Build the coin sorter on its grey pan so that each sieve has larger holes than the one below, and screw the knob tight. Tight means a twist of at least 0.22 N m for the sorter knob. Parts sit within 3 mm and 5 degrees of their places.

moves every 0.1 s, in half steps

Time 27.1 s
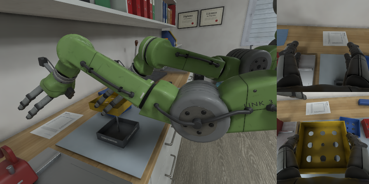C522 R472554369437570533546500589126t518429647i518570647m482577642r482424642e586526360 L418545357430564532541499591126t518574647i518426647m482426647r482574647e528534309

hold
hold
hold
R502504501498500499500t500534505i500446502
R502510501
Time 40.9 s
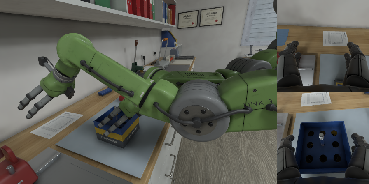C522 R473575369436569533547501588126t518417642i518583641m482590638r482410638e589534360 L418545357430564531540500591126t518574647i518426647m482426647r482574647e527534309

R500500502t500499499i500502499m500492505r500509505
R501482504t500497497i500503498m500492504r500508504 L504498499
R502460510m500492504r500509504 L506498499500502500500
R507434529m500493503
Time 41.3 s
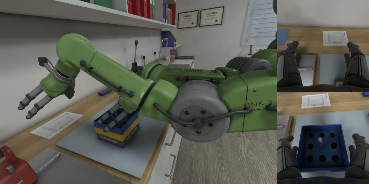C522 R472570371436569533547501588126t518415640i518585640m482583642r482418642e589533361 L418545357430564532541500591126t518574647i518426647m482426647r482574647e528534309

R511422551500502500500m500500499r500500499
R515434577500502498500m500503498r500497498
R517456595
R520478604499500496500r500497498
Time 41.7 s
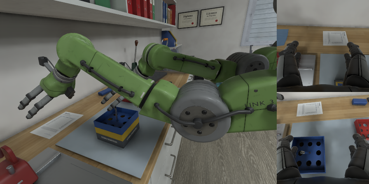C522 R475558388437570533547501588126t518415639i518585640m482584640r482416640e590530366 L419545357430564532541500591126t518574647i518426647m482426647r482574647e528534309

R518492605m500501499r500498499
R518506605500500498500
R520520604500502498500
R522526604500502498500
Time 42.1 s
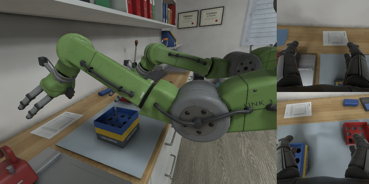C522 R478561410438572533548500588126t518415639i518586640m482585640r482414640e591530373 L418545357430564532541500591126t518574647i518426647m482426647r482574647e528534309

R519524602500500498500
R519526602500500498500
R520528604
R520526604500502498500 L502498500
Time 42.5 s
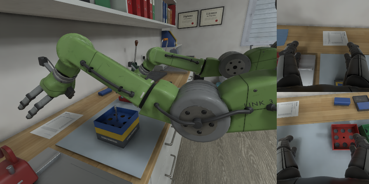C522 R481567432439573532547500588126t518415639i518586640m482585640r482414640e590530381 L418545357430564532541500591126t518574647i518426647m482426647r482574647e528534309

R519524602
R519524602500500498500
R518524597500500498500
R516520579
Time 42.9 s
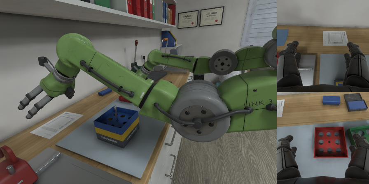C522 R484572454441574532548500588126t518415639i518586640m482585640r482414640e587529391 L418545357430564532541500591126t518574647i518426647m482426647r482574647e528534309

R514514556
R509506529
hold
hold
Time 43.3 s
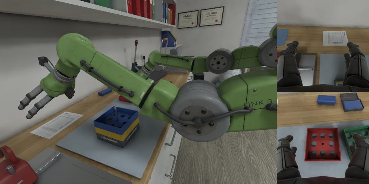C522 R486574459441574532548500588126t518415639i518586640m482585640r482414640e586528395 L418545357430564532541500591126t518574647i518426647m482426647r482574647e528534309

hold
hold
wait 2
L502500500
hold
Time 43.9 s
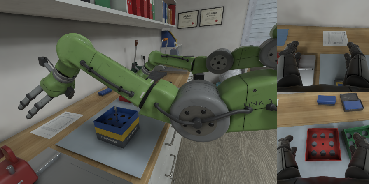C522 R485574459441574532548500588126t518415639i518586640m482585640r482414640e586528394 L418545357430564532541500591126t518574647i518426647m482426647r482574647e528534309

hold
hold
R497512503 L502498501
R493526506 L500496502498498500500
